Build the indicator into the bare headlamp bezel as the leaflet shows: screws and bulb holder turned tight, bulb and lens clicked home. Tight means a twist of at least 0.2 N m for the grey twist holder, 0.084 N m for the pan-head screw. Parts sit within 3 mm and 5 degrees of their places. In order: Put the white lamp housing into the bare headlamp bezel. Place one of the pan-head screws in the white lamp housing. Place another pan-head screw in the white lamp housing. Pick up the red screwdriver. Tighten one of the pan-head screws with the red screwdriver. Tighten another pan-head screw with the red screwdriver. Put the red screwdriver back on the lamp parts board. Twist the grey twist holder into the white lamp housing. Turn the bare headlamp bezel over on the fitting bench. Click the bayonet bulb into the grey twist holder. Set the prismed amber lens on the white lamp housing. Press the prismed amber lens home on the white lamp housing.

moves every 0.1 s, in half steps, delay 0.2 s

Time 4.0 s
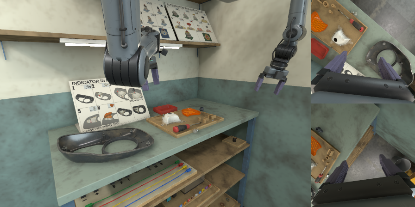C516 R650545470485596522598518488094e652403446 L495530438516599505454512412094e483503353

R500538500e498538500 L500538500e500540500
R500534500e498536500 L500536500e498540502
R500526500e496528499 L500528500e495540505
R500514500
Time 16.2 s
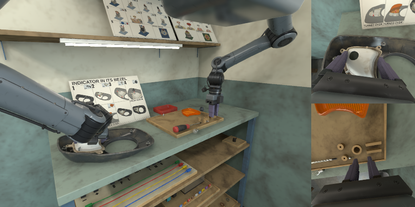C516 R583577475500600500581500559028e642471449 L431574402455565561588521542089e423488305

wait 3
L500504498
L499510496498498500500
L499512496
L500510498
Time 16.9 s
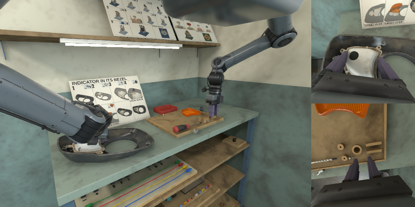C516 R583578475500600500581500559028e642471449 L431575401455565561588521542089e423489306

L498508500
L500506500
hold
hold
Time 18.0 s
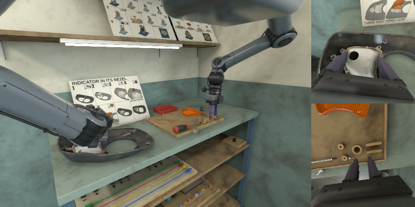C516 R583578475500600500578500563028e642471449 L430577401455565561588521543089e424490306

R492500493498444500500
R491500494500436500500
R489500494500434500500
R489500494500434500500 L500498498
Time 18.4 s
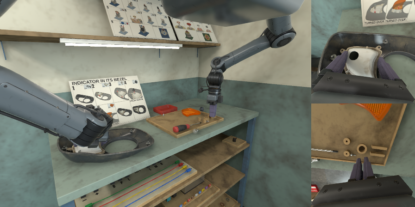C516 R581577474500600500550500587009e641471450 L430577401454565560587521544094e424490306

R491500494500434500500 L502490498
R491500494500434500500 L503478495
R491500496500440500500 L505464493
R491500496500448500500 L506452491
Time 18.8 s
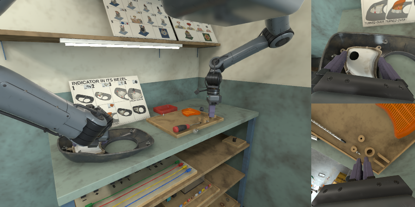C516 R579578472500600500501500600009e639471451 L431576401454565560588521543094e423489305

R495500497498462500500 L508434488
R496500499500478500500 L510424488
R498500498500490500500 L506438491e483472489
R500500498 L505460493
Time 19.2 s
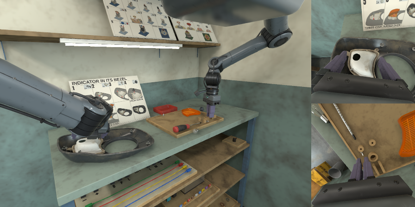C516 R577577472500600500467500595009e639471452 L432563399454566560588521543094e420483301

L502482498
hold
L500500502
hold
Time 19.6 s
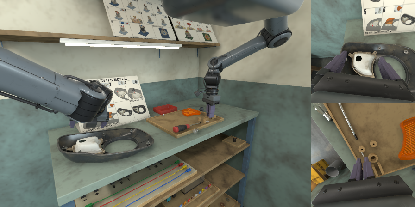C516 R577577472500600500465500594009e639471452 L433556397454566560588521543094e419480300

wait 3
R502510502500504500500
R502518502500508500500
R500520500
R498520500
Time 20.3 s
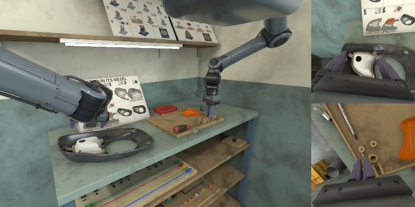C516 R577579472500600500467500594009e638472452 L433556398454565560588521543094e419481300

R500520502
R500518500
R500516500
R500512500
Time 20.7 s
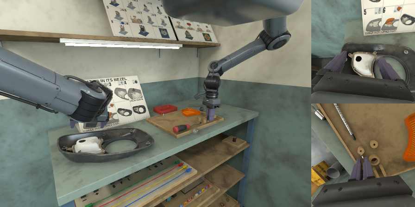C516 R577583472500600500468500595009e637474451 L433556398454565560588521543094e419481300

R500506500
R500506500500500500497
hold
R500506500500500500497
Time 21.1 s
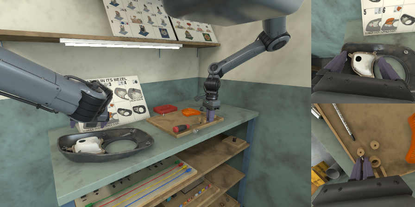C516 R577585472500600500468500595009e637475451 L433556398454565560588521543094e419481300

R500506500500500500497
R500506500500500500497
R500500500500500500504
hold
R498500500
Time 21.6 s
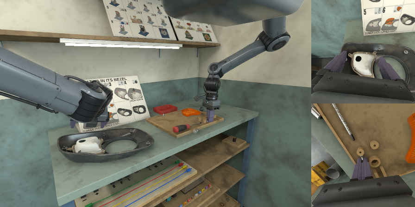C516 R577585472500600500468500595003e637475451 L433556398454565560588521543094e419481300

hold
hold
R500500500
hold
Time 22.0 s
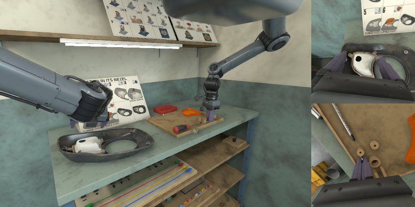C516 R577585472500600500468500595005e637475451 L433556398454565560588521543094e419481300

hold
hold
R500500500500500500497
hold
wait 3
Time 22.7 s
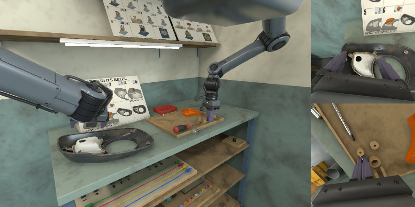C516 R577585472500600500468500595003e637475451 L433556398454565560588521543094e419481300

hold
hold
R500500500500500500504
hold
hold
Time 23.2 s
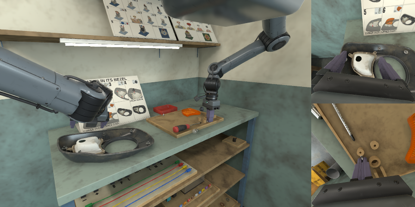C516 R577585472500600500468500595003e637475451 L433556398454565560588521543094e419481300

hold
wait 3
R500488500 L512500508500508498491
R500476500 L528500517499518496500
R500466500 L550498533496534493500
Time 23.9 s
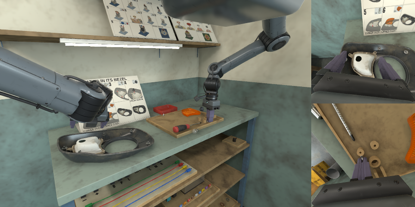C516 R577584472500600500468500595003e637474451 L434556398456566561589521541094e418480300

R498458498 L573496544496550489491
R487446495498500502500 L588494551495560487500
R469440486499498506500 L601494554493566485491
R441456473499496513500 L603494554493570485500
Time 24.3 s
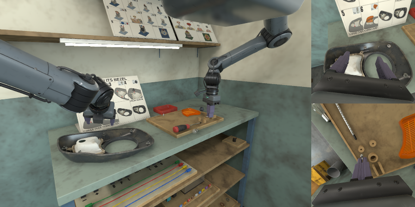C516 R575573471498600500468500595003e639469452 L452555409488570570599514503072e415476302

R414476461496494519500 L603494552493570485491
R402486453496494521500 L600494549493570485500e489502586
R405486454496494521500 L600494547493570485491e495504601
R405488456496494521500 L593492542493564485500
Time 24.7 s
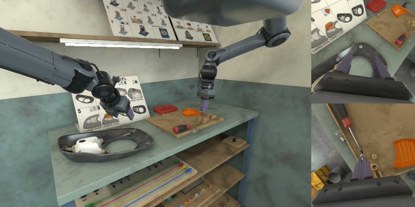C516 R559567463487599497465498594003e637472453 L471554419526572564591504458061e412476316

R405488454496494521500 L581492536493556487491
R404486453496494521500 L557494527494542491500
R404486453496494521500 L536496517497526495491
R404486453496494521500 L518498507500512498500
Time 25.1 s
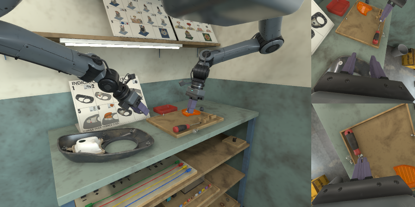C516 R539564453472596494461495592003e630479453 L488553427555571544566495425042e413477336

R406486452496494521500 L504500501500504498491
R405484454497494523500
R405484456497494523500 L500500500500500500494
R409486456496494521500
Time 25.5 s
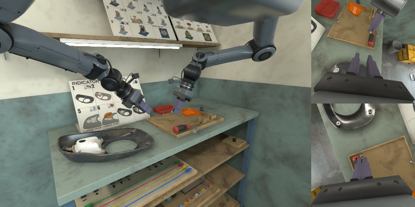C516 R517561443457590489458490590003e622488451 L490552428559570540562493422024e414477339

R416486458498494519500 L500500500
R434488469499496515500
R459492480498498509500
R481498490499500504500
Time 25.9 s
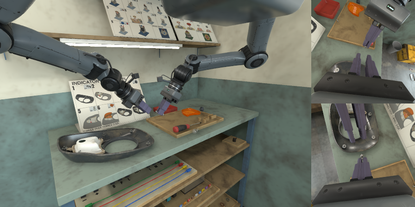C516 R499558434446583486456486589003e613495449 L490552428558571540562493422018e414477339

hold
hold
hold
hold
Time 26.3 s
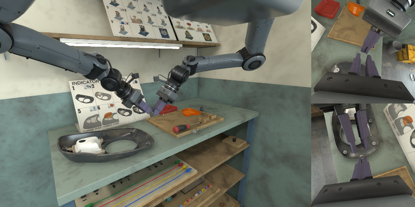C516 R497558432444582485456486589003e612496448 L490552428559571540562493422018e414477339

L505504503
L509508506
L511510506
L509512504
L507510505
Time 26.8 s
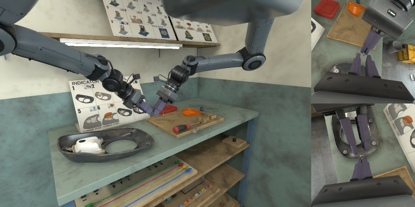C516 R497558433444582485456486589003e612496448 L492554429559570540562493422018e415478341

L507508505
hold
hold
L500500500500500500496
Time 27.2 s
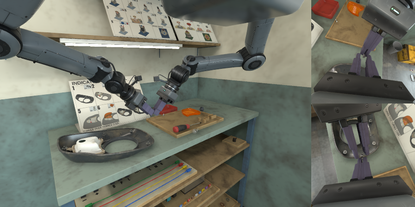C516 R497558433444582485456486589003e612496448 L493555430559570540562493422018e416480342

L500500500
hold
hold
L500500500500500502496
hold
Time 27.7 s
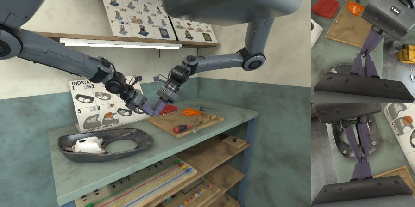C516 R497558432444582485456486589003e612496448 L493555430559570540562493422014e416480342

L500500500500500500497
hold
hold
hold
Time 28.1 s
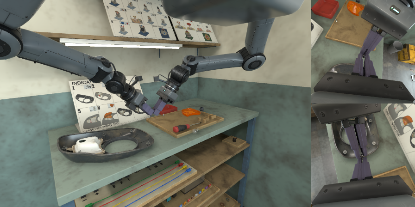C516 R497558433444582485456486589003e612496448 L493556430558571540562494422009e416480342

R500500500500498500514
hold
R500500500500500500500
hold
hold
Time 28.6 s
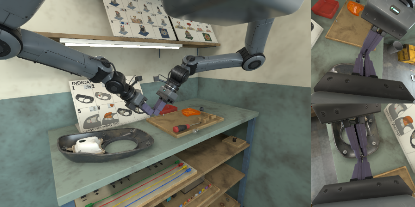C516 R497558433444582485456486589017e611496448 L493555430558571540562494422009e416480342

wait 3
R506492501
R515478503
R521468514500506500509e523488503
R522462528498516500500
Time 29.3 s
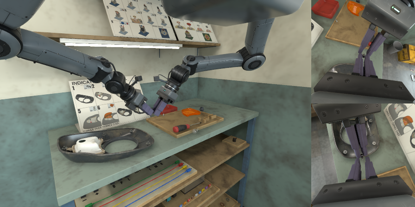C516 R498556433444581485456486589017e613495449 L493556430558571540562494422009e416480342

R512470547498534500500 L494502493498502502500
R494484569498554500500 L483504485497504507500
R484496579496566499500 L464506467495510515500
R481502584494570499500 L444510446491516524500
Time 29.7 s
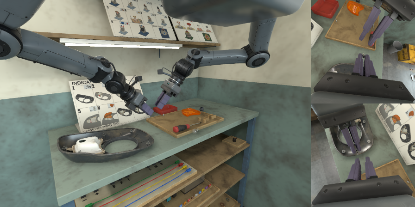C516 R501550441442581495474487596026e617493449 L493556429558572539561494421009e415479341

R483502585494572501500 L429514435488518531500
R491504584494574499500 L424516428487520535500
R499506582491574496500e457532480 L421514426485520536500
R505510581489572496500e448536476 L419514427485520536500
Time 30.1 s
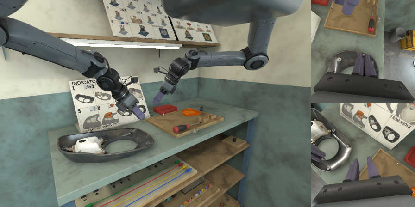C516 R498550459447582521526492596026e612498446 L480558417546584527552499415009e411471338

R512516577487570495500e441538471 L419514427485522536500
R519520574482570493500e431540463 L421514426485522536500
R525522570478570494500e422540457 L422512428487520535500
R530524567476570495500e417534456 L420514431487520533500
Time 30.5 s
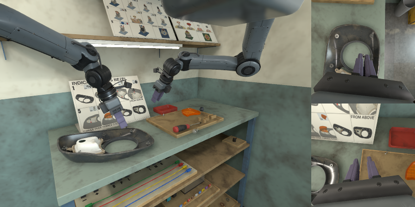C516 R499553477466587537572499569026e599506440 L463561400525596512538502407009e407464335

R534528564476570493500e413524463 L435522442487516527500
R535528562476568493500 L455532462492510520500
R532528557476564495500 L477542478496506511500
R529530551478558494500 L494548493499504504500
